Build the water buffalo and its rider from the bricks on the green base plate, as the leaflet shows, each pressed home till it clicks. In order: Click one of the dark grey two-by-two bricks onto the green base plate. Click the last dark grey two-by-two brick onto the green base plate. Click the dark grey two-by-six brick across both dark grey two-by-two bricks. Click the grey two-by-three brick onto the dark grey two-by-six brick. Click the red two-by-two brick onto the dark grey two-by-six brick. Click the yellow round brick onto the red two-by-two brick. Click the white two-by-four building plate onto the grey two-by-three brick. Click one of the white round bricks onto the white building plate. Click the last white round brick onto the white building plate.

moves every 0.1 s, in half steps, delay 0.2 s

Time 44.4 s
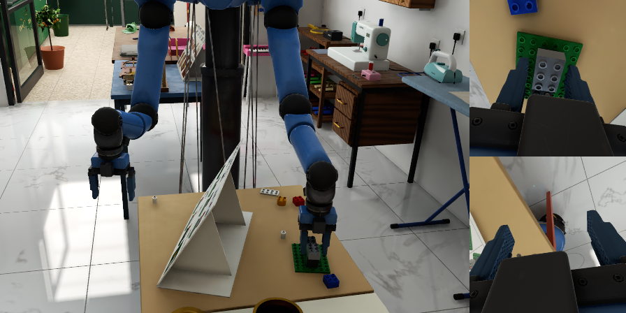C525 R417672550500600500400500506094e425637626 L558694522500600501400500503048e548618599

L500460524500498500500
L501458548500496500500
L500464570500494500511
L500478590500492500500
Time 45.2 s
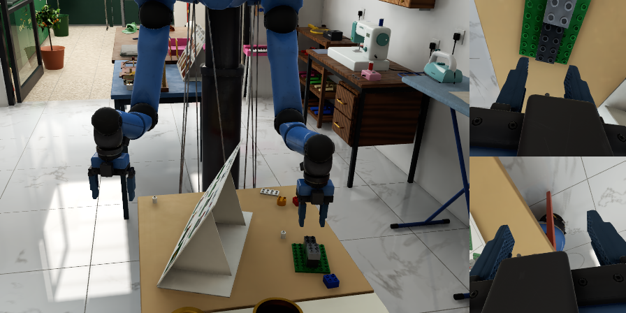C525 R417672550500600500400500506094e425637626 L558683546500600499400500495055e546642626

L500502618492486499500
L500500618492484499500
L500500618492484499500
L500502620496486500500
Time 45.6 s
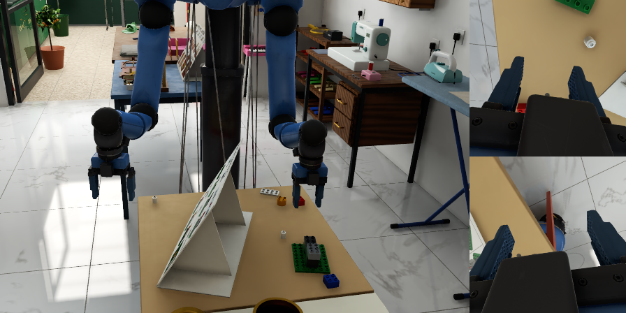C525 R417672550500600500400500506094e425637626 L558683568501600495401500485059e544650646

L499506616502486501500
L500516605506488501500
L501526588510492502500
L499534561512494503500
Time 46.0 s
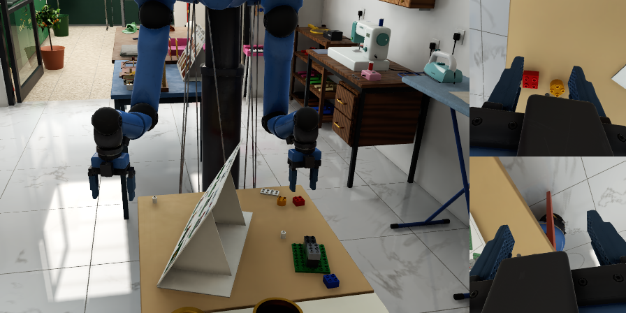C525 R417672550500600500400500506094e425637626 L558683597502600492404500473059e538653676

L498536539512496503500
L500530520
L499518506
L499508502
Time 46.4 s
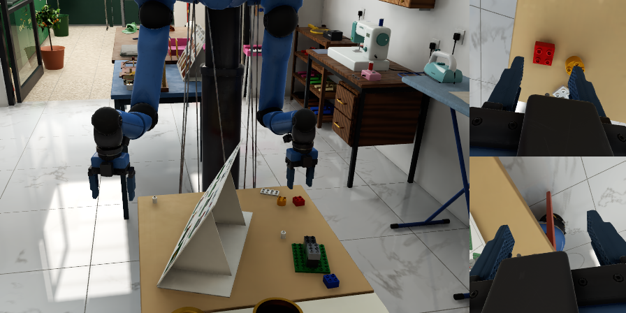C525 R417672550500600500400500506094e425637626 L558690609500600499405500469059e536653683

L500502500
hold
hold
L502510501500498500490
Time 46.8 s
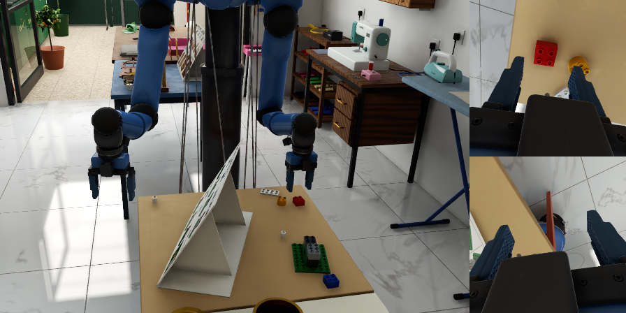C525 R417672550500600500400500506094e425637626 L558692609500600500405500469059e535653684

L504522502
L504536502
L504544502
L502540501
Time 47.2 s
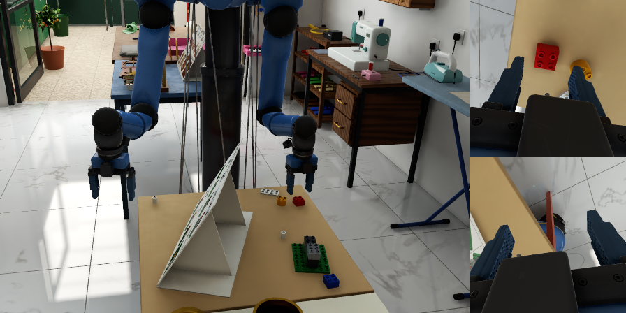C525 R417672550500600500400500506094e425637626 L558697609500600500405500468049e535652685

L500530500
L500518500
L500508500500498500460
L500502500500498500460
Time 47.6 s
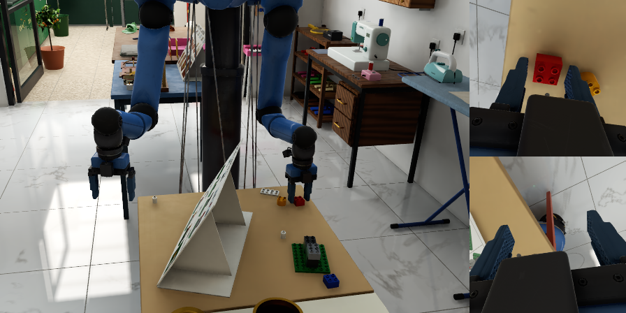C525 R417672550500600500400500506094e425637626 L559704610500600500405500468049e535652685

L500502500500500500466
L500504500
hold
L502506501
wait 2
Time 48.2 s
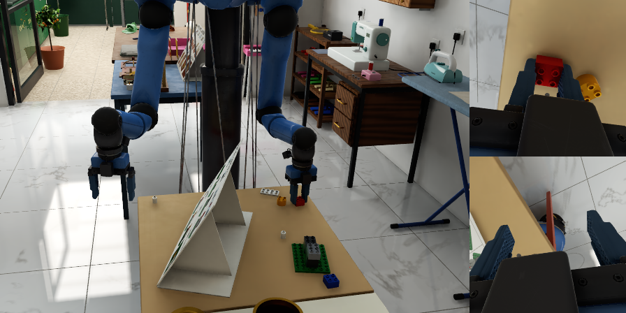C525 R416672550500600500400500506094e425637626 L559705609500600500405500468031e535652685

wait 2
L500490500
L501474494500502500500
L499458462500506500500
L498450429500508500500
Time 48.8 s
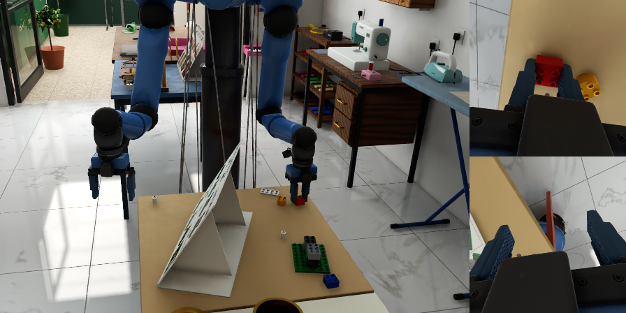C525 R417672550500600500400500506094e425638626 L559703609500600500405500468031e535652685

L499456403502512501500
L500468391502514501500
L501474384500516500500
L499476384498518499500
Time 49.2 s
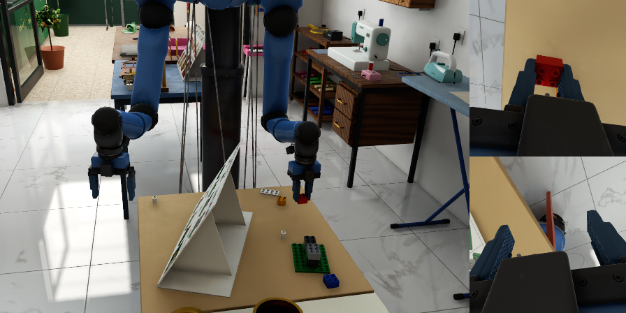C525 R417672550500600500400500506094e426637626 L558693589500600501403500477031e541653664

L498476385497518501500
L500478386497518501500
L500478386498518499500
L499480388500516500500
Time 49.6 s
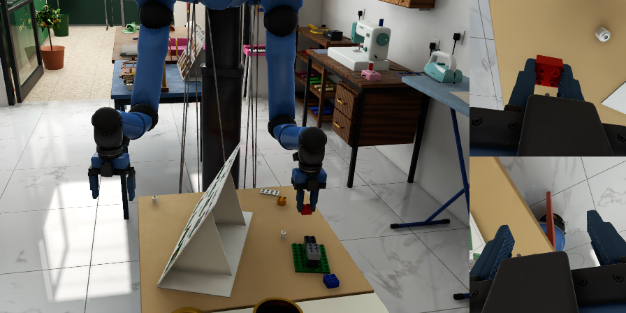C525 R417672550500600500400500506094e426637626 L558688563500600500400500490031e545648640

L498488396500512500500
L499498412498510499500
L501514439497506501500
L501526463497504501500
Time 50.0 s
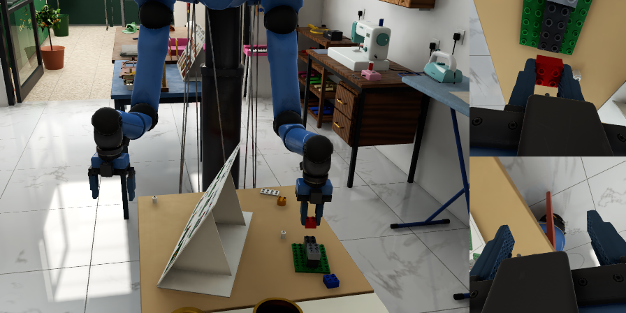C525 R417672550500600500400500506094e425638626 L558686541500600501400500501031e547637619

L501528483
L500520496
L500512500
L499504502
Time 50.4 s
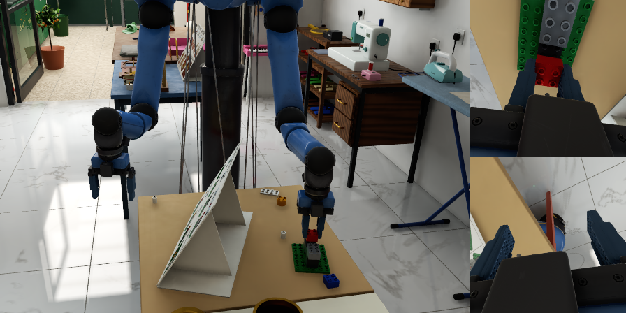C525 R417672550500600500400500506094e425637626 L558690535500600500400500503031e547634614

hold
hold
L500502500
hold
L501502498
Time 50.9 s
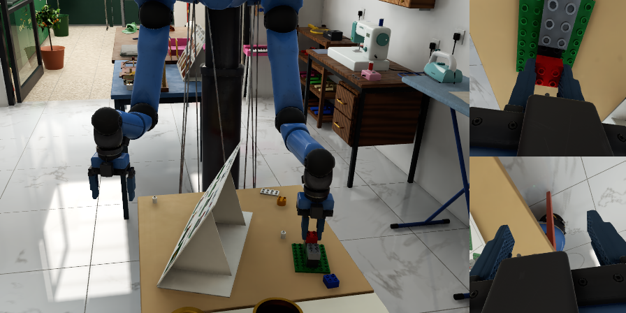C525 R417672550500600500400500506094e425637626 L558691535500600500400500502031e547634615

L500504500
L500506500
L500508500
L500514500
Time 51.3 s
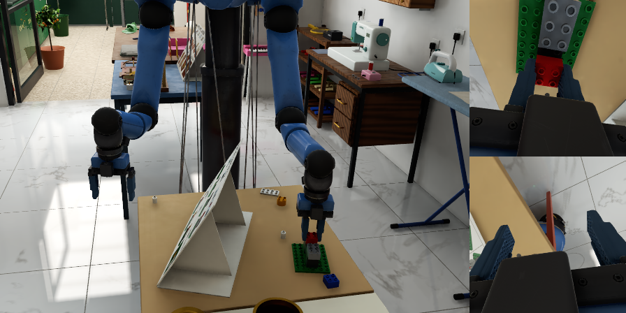C525 R417672550500600500400500506094e425637626 L558692535500600500400500502031e547634614

L501520503
L501520503
hold
hold
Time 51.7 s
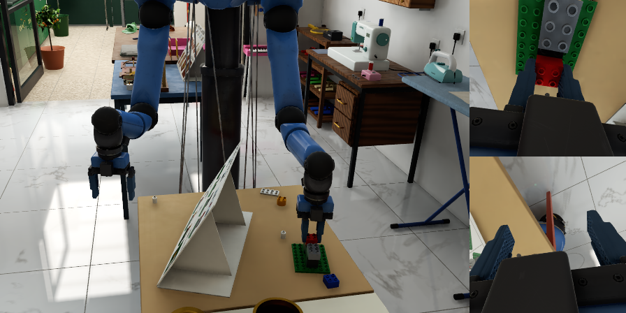C525 R416671551500600500400500506094e425637626 L558693535500600500400500502031e547634614

L499508502
L499502502502500501517
L499500502
L501500503500500500500
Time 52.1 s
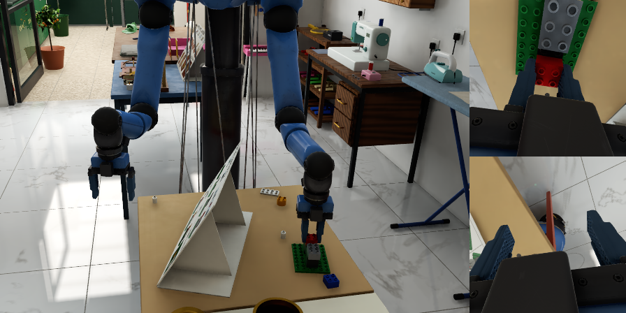C525 R417672551500600500400500506094e425638626 L558693535500600500400500502031e547634614

hold
L500498500
hold
hold
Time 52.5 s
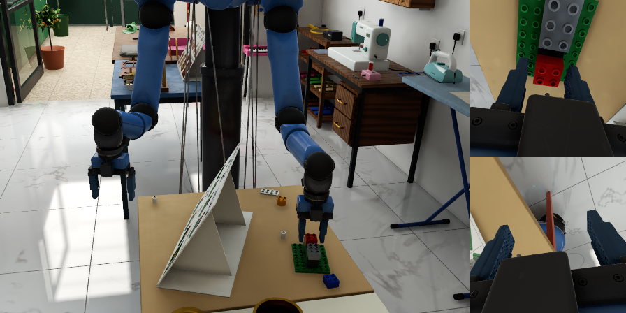C525 R417672550500600500400500506094e425638626 L558693535500600500400500502048e547634614

hold
L500484500
L499466506
L494454533500504500500
L486452566500506500511
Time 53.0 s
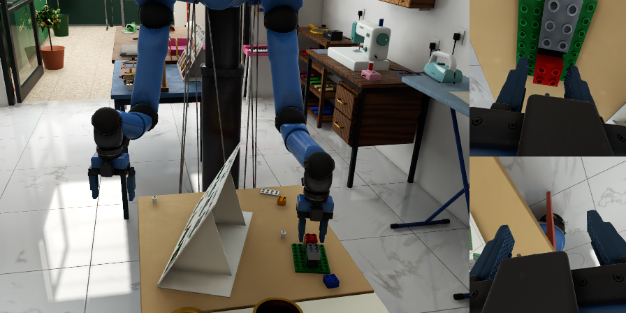C525 R417672550500600500400500506094e425637626 L558691535500600500400500502048e547634615

L480466594500510500500
L479484611500512500500
L477496617496514500500
L477500617492514499500
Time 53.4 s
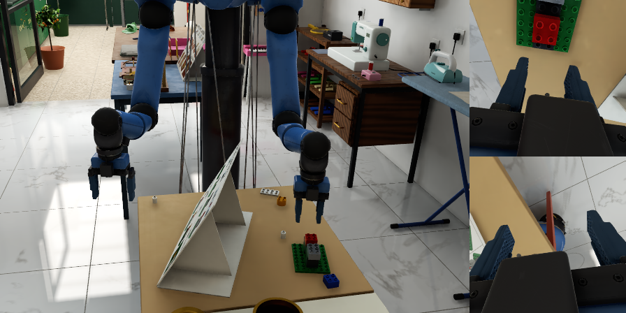C525 R417672550500600500400500506094e425637626 L555683551500600499400500508059e544645631

L477500617490514498500
L477500617492516499500
L476502618496516498500
L477506617501514498500
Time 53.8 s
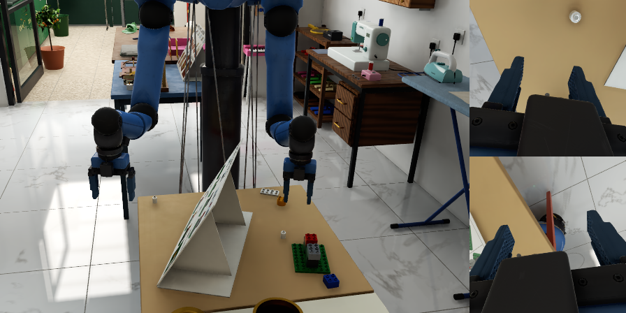C525 R417672550500600500400500506094e425637626 L551682573501600493402502517059e541652652

L480514605504512500500
L483524589508510501500
L487534564513506501500
L492540542513504501500
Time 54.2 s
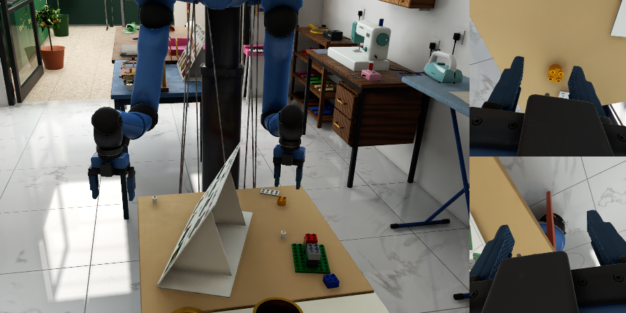C525 R417672550500600500400500506094e425637626 L545684600501600493404503529059e538653681

L496532520508504501500
L499522508
L499510502
hold
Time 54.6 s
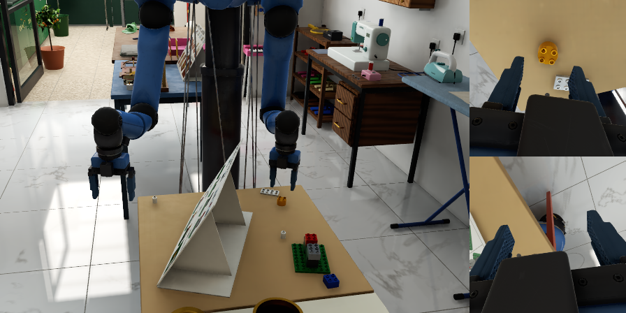C525 R417672550500600500400500506094e425637626 L544691608500600500405500532059e538652686

hold
L500510500
L502524501
L502536501
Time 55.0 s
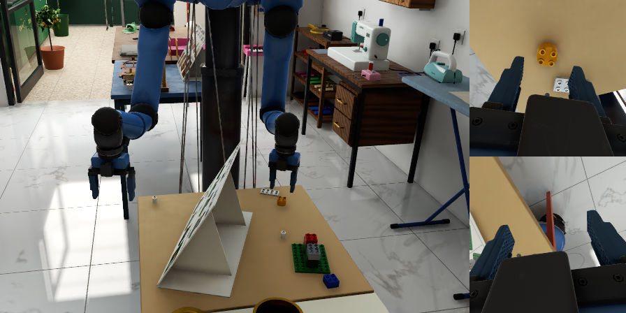C525 R417672550500600500400500506094e425637626 L544693608500600500405500532059e538652686

L502542501
L499540502
L499530502
L500518500
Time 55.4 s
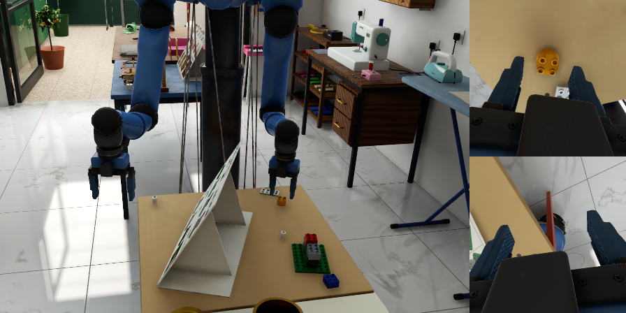C525 R417672550500600500400500506094e425637626 L544700608500600500405500532059e538652687

L501508498500500500460
L500504500500500500460
L500504500500498500460
hold
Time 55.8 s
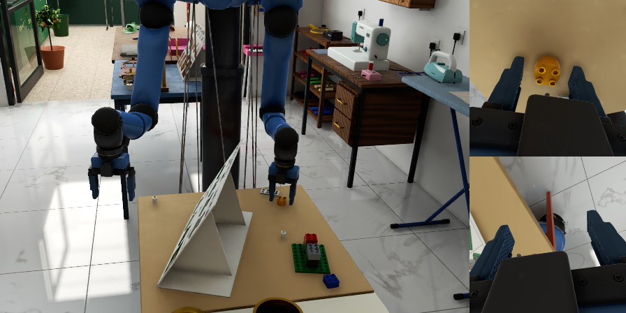C525 R417672550500600500400500506094e425637626 L544705608500600500405500532059e538652688

L500502500500500500460
L500500500500500500467
hold
hold
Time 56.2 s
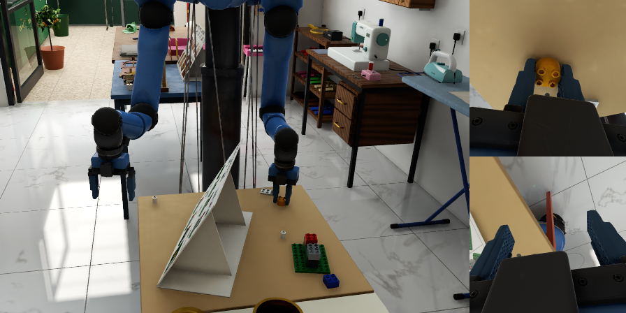C525 R417672550500600500400500506094e425637626 L544705609500600500405500531030e538652688

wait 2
L500486500
L501468492
L507454464500496500500
L513448431500492500500
L518452405500490500500
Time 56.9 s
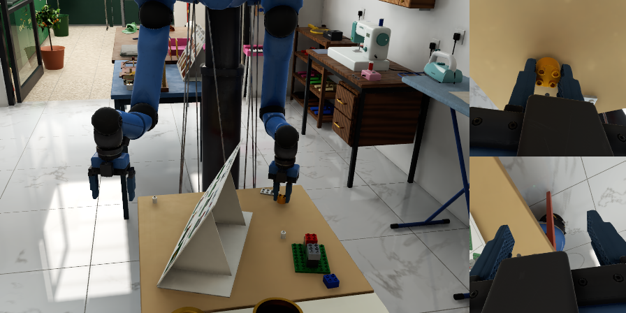C525 R417672550500600500400500506094e425637626 L544701607500600500405500531030e538653684

L522462391500488500500
L521468387500486500500
L521470387500484500500
L523470388500484500500
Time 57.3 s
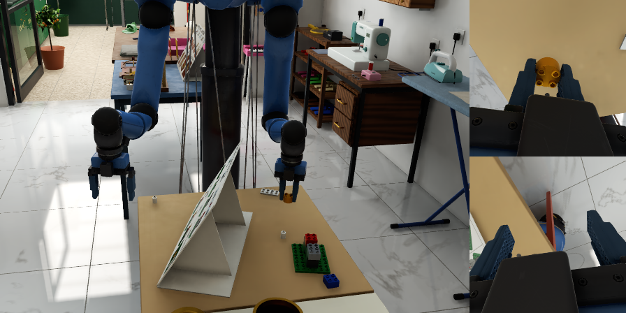C525 R417672550500600500400500506094e425637626 L548692589500600500403500524030e540654665

L523472388498484499500
L521472387498486499500
L521474389498486499500
L519480397498488499500
